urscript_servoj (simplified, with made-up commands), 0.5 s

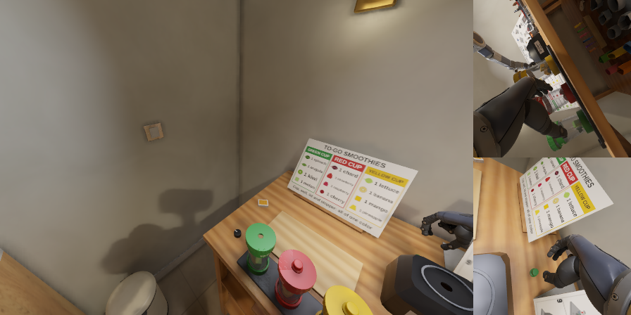R joints 82 87 -85 54 109 -64 -43, 486 -600 138, 0 0 -100, 99 16 0, 31, tips 15 24 124, 23 70 126, 6 71 125, -10 40 66, -21 39 60. L joints -40 -34 -38 116 -99 -36 -2, 246 -62 67, 98 1 -18, -1 100 0, 90, tips 15 6 124, 21 -100 126, 4 -100 125, -12 -100 122, -28 -99 105. Torso joints 608. Base. Camera 122 6 615, 86 8 -50, 9 -100 0
right: servoj([1.4311, 1.5232, -1.4865, 0.9485, 1.9029, -1.1119, -0.7421])
right: rq_move(172)
right: set_thumb([0.015, 0.024, 0.124])
right: set_index([0.023, 0.070, 0.126])
right: set_middle([0.006, 0.071, 0.125])
right: set_ring([-0.010, 0.040, 0.066])
right: set_little([-0.021, 0.039, 0.060])
left: servoj([-0.6939, -0.5985, -0.6552, 2.0328, -1.7251, -0.6342, -0.0338])
left: rq_move(15)
left: set_thumb([0.015, 0.006, 0.124])
left: set_index([0.021, -0.100, 0.126])
left: set_middle([0.004, -0.100, 0.125])
left: set_ring([-0.012, -0.100, 0.122])
left: set_little([-0.028, -0.099, 0.105])
set_torso([0.608])
set_base([0.000, 0.000, 0.0000])

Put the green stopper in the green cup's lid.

right: servoj([1.3905, 1.3768, -1.5000, 0.8510, 1.8441, -1.0262, -0.8540])
right: rq_move(166)
right: set_thumb([0.015, 0.023, 0.125])
right: set_index([0.023, 0.071, 0.126])
left: servoj([-0.6959, -0.5983, -0.6531, 2.0305, -1.7284, -0.6351, -0.0289])
left: set_little([-0.028, -0.100, 0.105])
